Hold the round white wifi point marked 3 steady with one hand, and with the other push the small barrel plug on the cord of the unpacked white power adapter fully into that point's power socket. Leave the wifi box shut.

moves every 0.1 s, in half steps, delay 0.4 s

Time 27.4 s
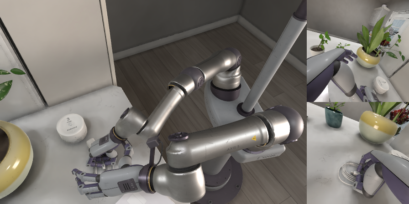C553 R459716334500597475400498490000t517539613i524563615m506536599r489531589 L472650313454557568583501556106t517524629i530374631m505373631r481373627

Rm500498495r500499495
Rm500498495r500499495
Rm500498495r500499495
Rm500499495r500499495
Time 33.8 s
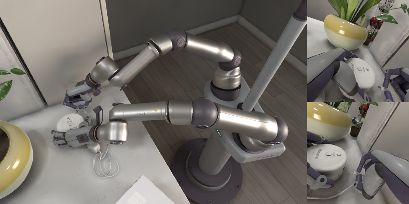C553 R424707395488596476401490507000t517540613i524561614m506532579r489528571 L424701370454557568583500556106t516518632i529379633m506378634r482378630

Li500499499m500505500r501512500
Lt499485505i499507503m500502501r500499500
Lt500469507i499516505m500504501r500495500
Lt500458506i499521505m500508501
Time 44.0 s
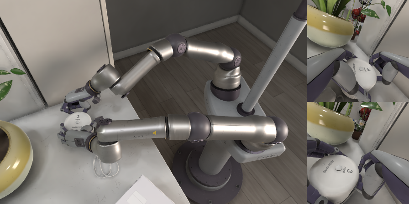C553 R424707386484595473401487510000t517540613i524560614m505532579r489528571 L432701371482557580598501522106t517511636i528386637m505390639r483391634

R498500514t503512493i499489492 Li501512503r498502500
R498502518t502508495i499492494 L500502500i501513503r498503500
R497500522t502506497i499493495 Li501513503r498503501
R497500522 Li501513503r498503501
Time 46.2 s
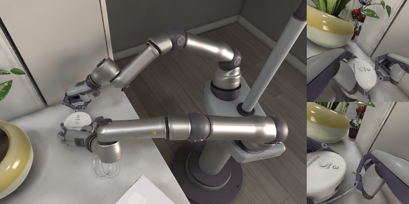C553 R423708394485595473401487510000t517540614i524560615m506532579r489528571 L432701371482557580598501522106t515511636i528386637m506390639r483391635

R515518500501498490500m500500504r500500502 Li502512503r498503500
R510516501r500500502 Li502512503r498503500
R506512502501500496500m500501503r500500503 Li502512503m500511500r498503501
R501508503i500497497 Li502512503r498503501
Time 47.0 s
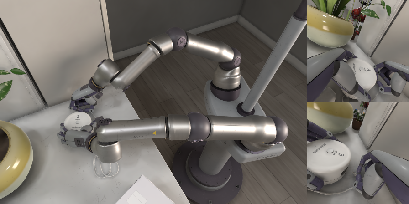C553 R430714394497597475400500509000t518540614i524560614m506532583r489528574 L432701371482557580598501522106t515511636i528386637m506390639r483391635

Li502512503r497503501
Rt500502499i500497498m500500501r500500501 Li502512503r497503501
R501504498502502501500t500501500i500499500 Li502512503r497503501
R501506498504504501500t500499500i500501500m500500499r500500499 Li502512503r497502500
Rt500498500i500502500m500500499r500500499 Li502512503r497502500
R500504500t500498500i500503500 Li502512503r497502500
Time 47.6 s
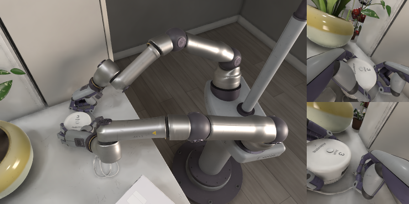C553 R430714394497597475400500509000t518540614i524560614m505533585r489529575 L432701371482557580598501522106t515511636i528386637m505390639r483391635

R499502504t500497500i500503500 Li502512503r497503500
R500502506t500497500i500504500 Li502512503r497503501
R500502508m500500503r500500502 Li502512503r497503501
R500502508m500501508r500501508 Li502512503r497503501
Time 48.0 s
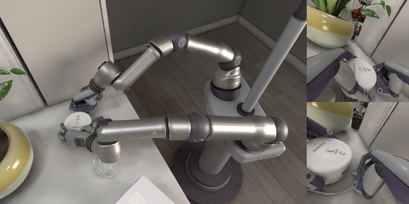C553 R430715394497597477401499511000t518538614i524561614m506533585r489529575 L432701371482557580598501522106t515511636i528386637m506390639r483391635

R500506506t499500499i500501500m500502509r500501509 Li502512503r497502500
R499508502m500503509r500501509 Li502512503r497502500
R498506499m500502506r500501506 Li502512503r497502500
R500504500t500501500m500501504 Lt501480504i502512503r497503500
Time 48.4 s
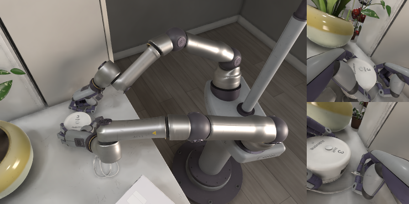C553 R430715396497597477401499511000t518535614i524565614m505533586r489529576 L432701371482557580598501522106t515511636i528386637m506390639r483391635

R500504500 Li502512503r497503501
Li502512503r497503501
Li502512503r497503501
Li502512503r497502500
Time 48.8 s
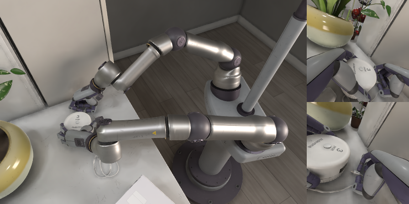C553 R430716396497597476401499511000t517535613i524566614m505536597r489530587 L432701371482557580598501522106t515511636i528386637m506390639r483391635

Li502512503r497502500
Li502512503r497502500
Rt500503500i500498500m500501501r500500501 Li502512503r497503501
R500506500t500505500i500495500 Li502512503r497503501
R500508500 Li502512503r497503500
Ri500495500 Li502512503r497502500
R497508501t500500499i500499499m500500499 Li502512503r497502500
Rt500504498i500496497m500498496r500499496 Li502512503r497503501
Rt500507497i499493495m500498495r500498495 Li502512503r497503501
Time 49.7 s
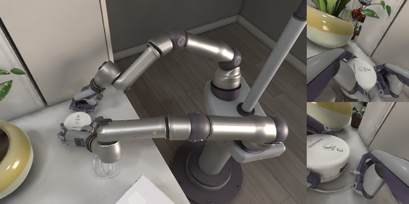C553 R430716396497597476401499511000t518538612i524564614m505536599r489530588 L432701371482557580598501522106t515511636i528386637m505390639r483391635

Rt500508497m500498495r500499495 Li502512503r497503501
Rm500498495r500499495 Li502512503r497502500
Rm500498495r500499495 Li502512503r497502500
Ri500493496m500498495r500499495 Li502512503r497502500
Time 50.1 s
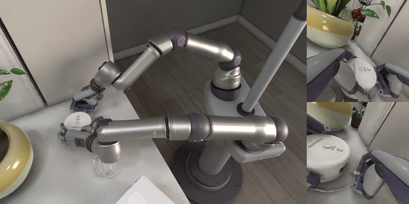C553 R430716396497597476401499511000t518538612i524562614m505536597r489530587 L432701371482557580598501522106t515511636i528386637m505390639r483391635

Rm500499495r500499495 Li503512503r497503501
Rm500499495r500499495 Li503512503r497503501
Rt501507496m500499495r500499495 Li503512503r497503500
Rm500499495r500500496 Li503512503r496502500
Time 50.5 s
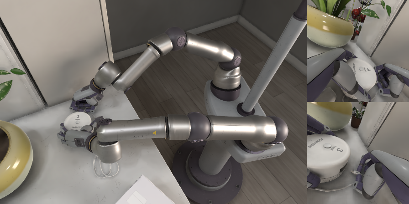C553 R430716396496597476401499511000t517539612i524561613m505533591r489528580 L432701371482557580598501522106t515511636i528386637m505390639r483391635

Li503512503r496502500
Rm500500496r500501498 Li503512503r497503501
Li503512503r497503501
Li503512503r497503501
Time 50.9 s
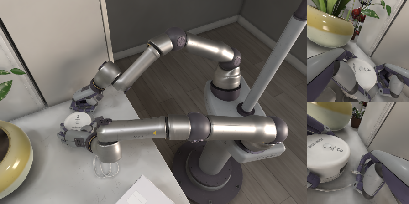C553 R430716396496597476401499511000t517540613i524561613m505532584r489527574 L432701371482557580598501522106t515511636i528386637m505390639r483391635

Li503512503r496502500
Li503512503r496502500
Li503512503r496502500
Li503512503r496503501
Li503512503r496503501
Li503512503r496503500
Li503512503r496502500
Li503512503r496502500
Lt502480504i503512503r496503501
Li503512503r496503501
Li503512503r496503501
Li503512503r496502500
Lt501480504i503512503r496502500
Li503512503r496502500
Li503512503r496503500
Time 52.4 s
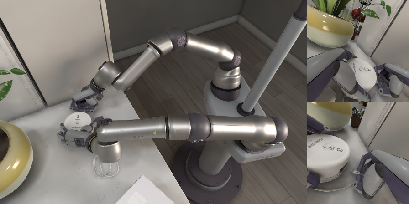C553 R430716396496597476401499511000t518540613i524561613m506532579r489528571 L432701371482557580598501522106t516511636i528386637m505390639r483391635

Li503512503r496503501
Lt500480504i503512503r496503501
Li503512503r496503501
Li503512503r496502500
Li503512503r496502500
Li503512503r496502500
Li503512503r496503501
Li503512503r496503501
Li503512503r496503501
Li503512503r496502500
Li503512503r496502500
Li504512503r496502500
Li504512503r496503500
Li504512503r496503500
Li504512503r496503501
Li504512503r496503501
Li504512503r496503501
Li504512503r496502500
Li504511503r496502500
Li504512503r496502500
Li504511503r496503501
Li504512503r496503501
Li504511503r496503501
Li504511503r496502500
Li504511503r496502500
Li504511503r496502500
Li504512503r496503501
Li504512503r496503501
Li504512503r496503500
Li504511503r496502500
Li504511503r496502500
Li504511503r496503501
Li504512503r496503501
Li504512503r496503501
Li504512503r496502500
Li504511503r496502500
Li504511503m499512501r496502500
Li504511503r496503500
Li504512503r496503500
Li504512502r496503501
Li504512502r496503501
Li505510502r496504501
Li505509502r496503500
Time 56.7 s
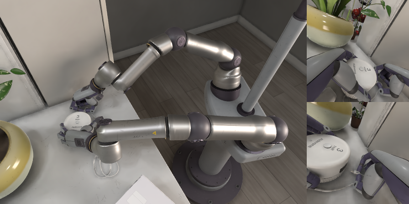C553 R430716396496597476401499511000t518540613i524561613m506532579r489528571 L432701371482557580598501522106t516511636i528386637m505390639r483391634

Li505509502r496503500
Li505510503m499512500r496503500
Li505510503m499512500r496504501
Li505511503m499512500r496504501
Lt500480503i505511503m499512500r496504501
Li505511502m499512500r496503500
Li505511503m499512500r496503500
Lt500481503i505510502m499513500r496503501
Li505510502m499513500r496504501
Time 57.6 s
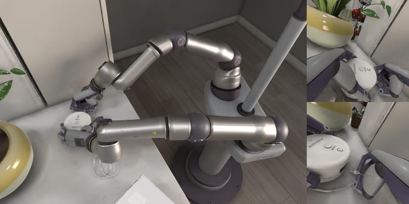C553 R430716396496597476401499511000t518540613i524561613m505532579r489528571 L432701371482557580598501522106t516511636i528386637m506390639r483391635

Li505511503m499512500r496504501
Li505511503m499512500r496503500
Li505512503m499512500r496503500
Li505511503m499512500r496503501
Li505511503m499512500r496504501
Li505511503m499512500r496504501
Li505510502m499512500r496503500
Li505510502m499512500r496503500
Li505510502m499512500r496503500
Li505510502m499512500r496504501
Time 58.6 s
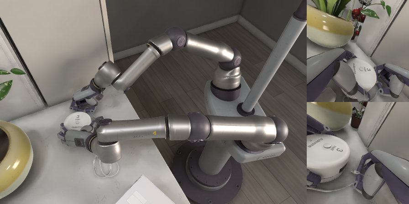C553 R430716396496597476401499511000t518540613i524561613m506532579r489528571 L432701371482557580598501522103t515508636i528387637m506390639r483391635

Li505510502m499512500r496504501
Li505510503m499512500r496504501
Li505511503m499512500r496503500
Li505512503m499512500r496503500
Li505511503m499512500r496503500
Li505511503m499512500r496504501
Li505512503m499512500r496504501
Li505511502m499512500r496504501
Li505511502m499512500r496503501
Li505510502m499512500r496503500
Li505510503m499512500r496503500
Lt501481503i505511503m499512500r496503500
Li505512503m499512500r496504501
Li505512503m499512500r496504501
Li505512503m499512500r496503501
Li505512503m499511500r496503500
